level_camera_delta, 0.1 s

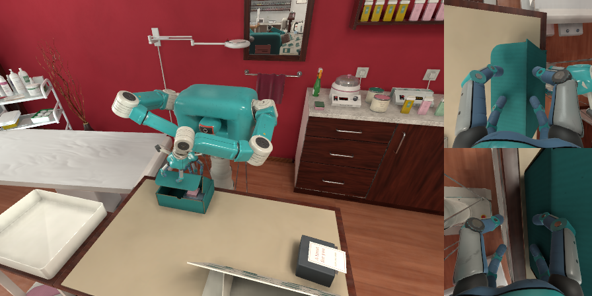R -172 756 889, 18 92 -35, -89 0 -46, 66, tips 0 -40 123, 40 0 123, 0 40 123, -39 0 123. L -226 614 746, -36 90 24, -46 -39 79, 65, tips 0 40 123, 40 0 124, 0 -39 123, -40 0 123. Base. Camera 817, -2 56 83, 100 4 0

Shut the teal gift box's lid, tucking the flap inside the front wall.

R500500499500500500501t500500500i500500500m500501500r500500500 L500509498511500499501t500500500i499500500m500499500r499500500 B500500500
